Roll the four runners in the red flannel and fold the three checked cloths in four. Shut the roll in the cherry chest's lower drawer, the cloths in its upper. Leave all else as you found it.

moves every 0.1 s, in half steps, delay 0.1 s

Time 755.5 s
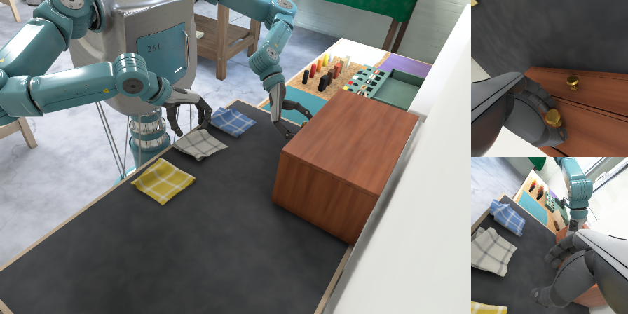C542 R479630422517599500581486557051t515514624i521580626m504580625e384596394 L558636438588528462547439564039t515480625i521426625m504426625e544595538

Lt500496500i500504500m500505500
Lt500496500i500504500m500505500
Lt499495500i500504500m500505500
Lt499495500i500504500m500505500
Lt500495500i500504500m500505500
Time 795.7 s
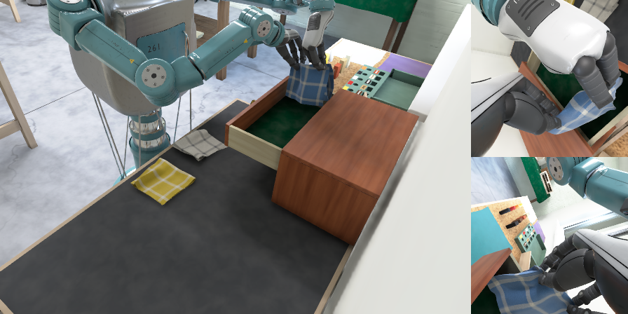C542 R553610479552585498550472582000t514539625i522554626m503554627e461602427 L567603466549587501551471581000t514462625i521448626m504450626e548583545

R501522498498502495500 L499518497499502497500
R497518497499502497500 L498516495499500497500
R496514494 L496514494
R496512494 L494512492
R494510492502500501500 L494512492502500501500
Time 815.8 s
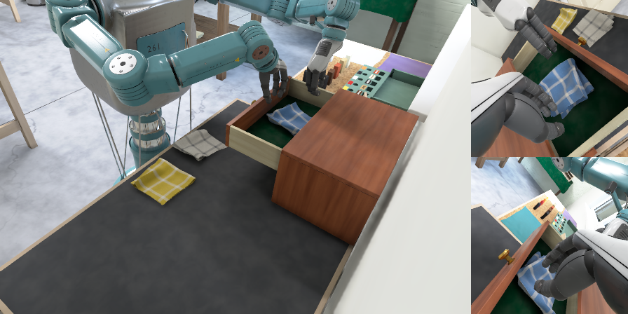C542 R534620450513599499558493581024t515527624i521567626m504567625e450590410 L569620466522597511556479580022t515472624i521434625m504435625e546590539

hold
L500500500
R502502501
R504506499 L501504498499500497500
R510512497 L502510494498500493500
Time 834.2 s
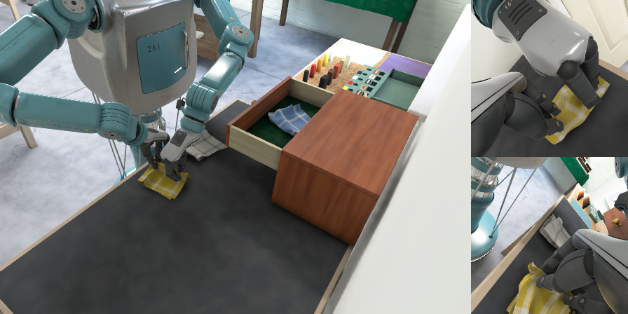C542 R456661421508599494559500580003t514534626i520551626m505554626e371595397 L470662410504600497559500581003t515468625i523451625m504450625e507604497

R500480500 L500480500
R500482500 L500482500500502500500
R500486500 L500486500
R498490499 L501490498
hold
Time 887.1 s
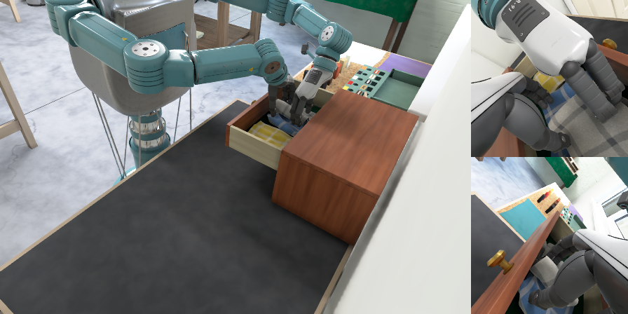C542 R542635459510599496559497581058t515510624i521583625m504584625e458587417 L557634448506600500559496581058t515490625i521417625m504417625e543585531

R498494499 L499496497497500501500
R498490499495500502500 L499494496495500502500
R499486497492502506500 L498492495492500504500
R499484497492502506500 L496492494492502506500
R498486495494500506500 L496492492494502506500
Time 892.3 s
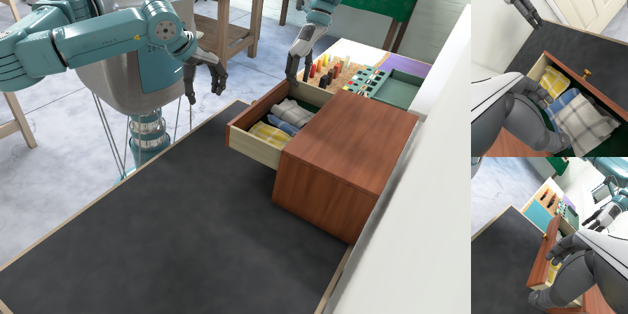C542 R488607427507599492571500570059t515510624i521583625m504584625e403573390 L553610462519598507562482576058t515490624i521417625m504417625e547570543

hold
hold
R503500499
R503500499
R500500500
hold
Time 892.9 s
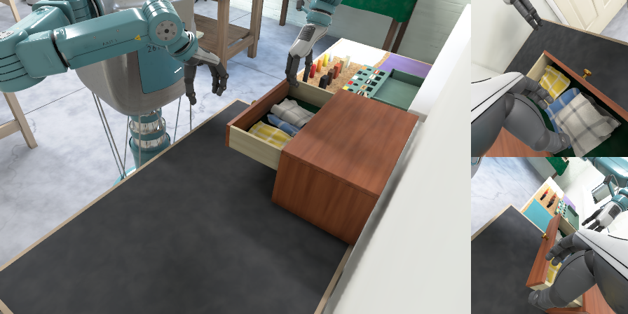C542 R488608426507599492571501570059t515510624i521583625m504584625e403574390 L553610462519598507562482576058t515490624i521417625m504417625e547570543

L496500501499502497500t500494500i500505500m500505500
L490500503498504493500
L482500504496504486500i500505500m500505500
L470498506494506481500t500496500m500501500
L463498508493510476500t500499500m500501500
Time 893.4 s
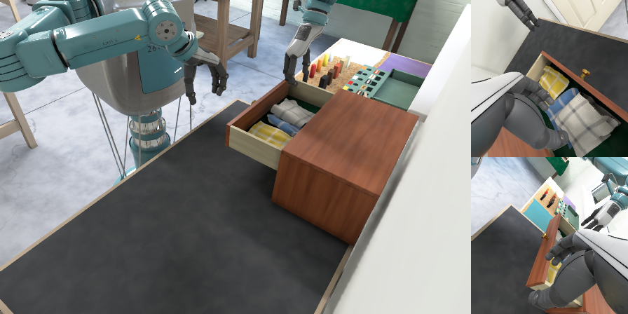C542 R488608426507599492571501570059t515510624i521583625m504584625e403574390 L551610462524597505563480575048t515485624i521421625m504422625e548570545

L461500509493510472500t500497500i500503500m500502500
L461502509493510472500t500501500i500501500m500501500e501482522
L460500511493510472500e500480519
L461502509493512472500i500499500m500499500e499484515
L459506509494512475500
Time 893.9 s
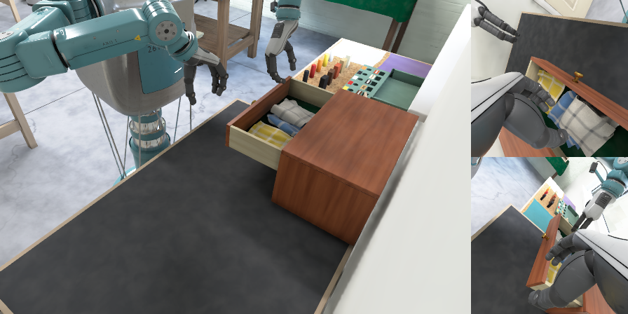C542 R488608426507599492571500570059t515510624i521583625m504584625e403574390 L542609465548588496563469571045t515483624i521424625m504423625e548566551

L459514507494510475500
L462520506493510472500
L461526503493510472500
L460528505493510472500
L460530505495510473500
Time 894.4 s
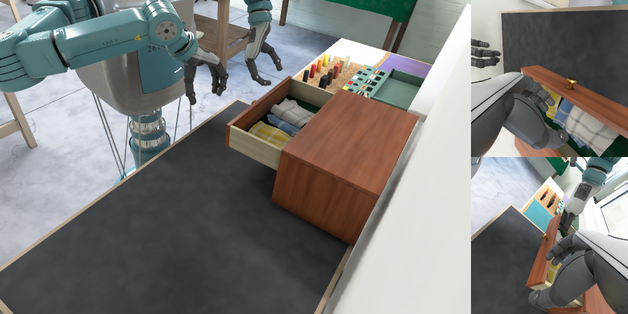C542 R488608426507599492571501570059t515510624i521583625m504584625e403574390 L532613466568572485560458568046t515484624i521423625m504423625e548565551

L460530505495512473500
L461532503493512472500
L463534502493510472500
L468540501493510472500
L472548501493510472500e491526452
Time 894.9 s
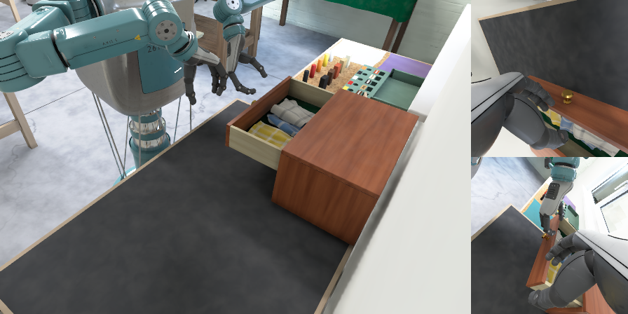C542 R488608426507599492571501570059t515510624i521583625m504584625e403574390 L523620466582551474554447565046t515484624i521423625m504423625e547568542

L478554501492510474500
L483556500494510475500
L488548498495508479500
L497534497496506486500
L503520497
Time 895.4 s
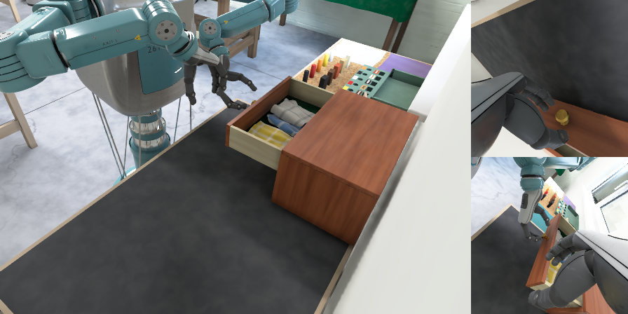C542 R488608426507599492571501570059t515510624i521583625m504584625e403574390 L517633466589529464546439564046t515484624i521423625m504423625e544577531

hold
hold
hold
L503500499
L505502498
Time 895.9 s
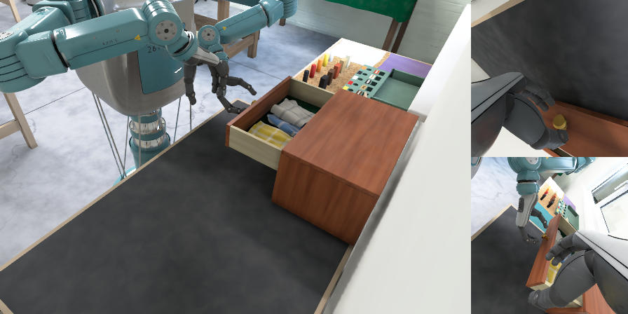C542 R488608426507599492571501570059t515510624i521583625m504584625e403574390 L518635465589527463546438564046t515484624i521423625m504423625e544579530

L510502495
L513502494
L515502495
L515502495
L515502493
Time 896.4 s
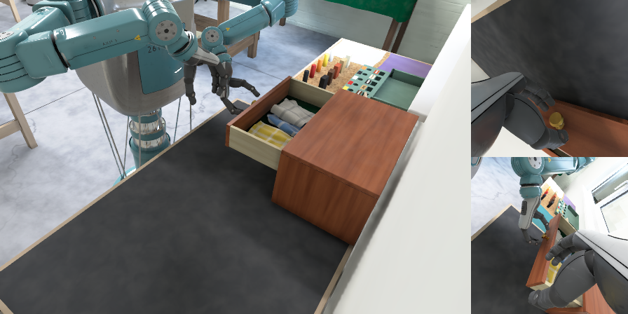C542 R488608426507599492571501570059t515510624i521583625m504584625e403574390 L521636464589527463546438564046t515484624i521423625m504423625e544579532

L515502493
L510502495
L505502498
L503502499
hold
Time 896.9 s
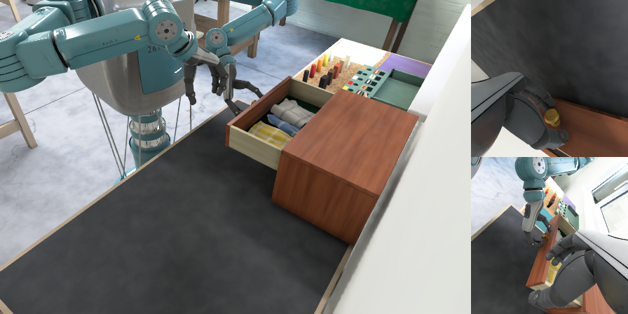C542 R488608426507599492571501570059t515510624i521583625m504584625e403574390 L524636463589527463546438564046t515484624i521423625m504423625e545579533

hold
Lt500497500i500503500m500503500
Lt500495500i500505500m500505500
Li500505500
Lt500496500i500505500m500505500
Lt500497500i500505500m500505500
Lt500497500i500505500m500505500
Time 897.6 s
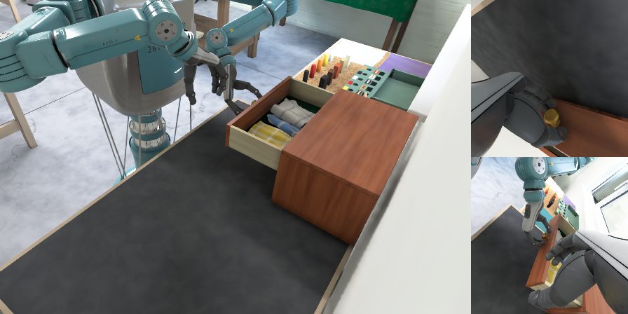C542 R488608426507599492571501570059t515510624i521583625m504584625e403574390 L524636463589527463546438564036t516479624i521429625m504428625e545579533

Lt499497500i500505500m500505500
Lt499496500i500505500m500505500
Li500505500m500505500
Lt500496500i500505500m500505500
Lt500496500i500505500m500505500
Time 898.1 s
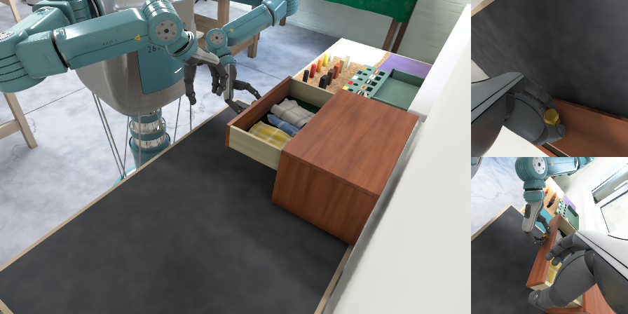C542 R488608426507599492571501570059t515510624i521583625m504584625e403574390 L524636463589527463546438564023t515475624i521437625m504436625e545579533

Lt500496500i500501500m500505500
Lt500496500m500505500
Lt500501500m500505500
Lt500501500m500505500
Lm500505500
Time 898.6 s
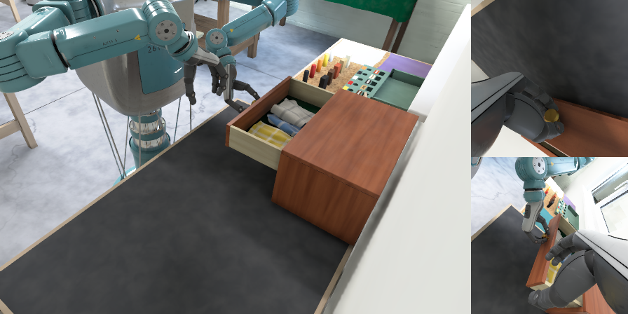C542 R488608426507599492571501570059t515510624i521583625m504584625e403574390 L524636463589527463546438564016t515472624i521438626m505444626e545579533

Lt500498500i500502500m500501500
Lt501489498i500508498m500503498
Lt502479494i499514495m500506496
Lt503474491i499518493m500509495
hold
Lt503476491i499517493m500509496
hold
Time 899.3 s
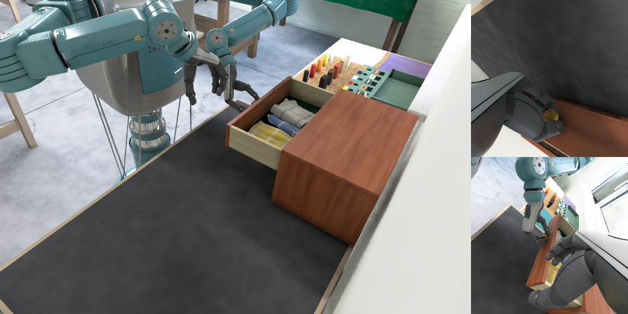C542 R488608426507599492571501570059t515510624i521583625m504584625e403574390 L524636463589527463546438564010t515468624i522441625m504446624e545579533

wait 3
L501498498
L506498494
L515498488
L523498483
L529498478
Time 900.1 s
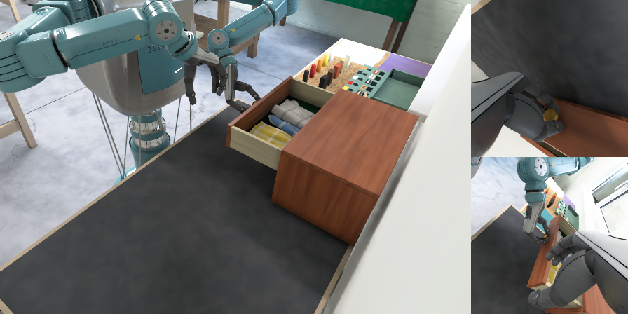C542 R488607427507599492571501570059t515510624i521583625m504584625e403574390 L525637462589527462546438563009t514468624i523442625m503446624e545578534

L531498477
L531498477
L531498477
L532498475
L532498475
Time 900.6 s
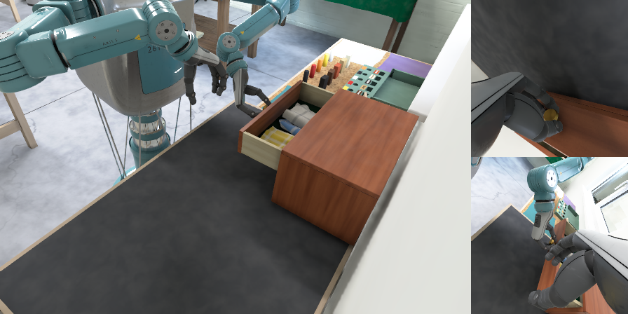C542 R488608426507599492571501570059t515510624i521583625m504584625e403574390 L533637456589527462546438564009t514468624i523442625m503446624e546578536

L531496477
L531496477
L531496477
L531498477
L530498476
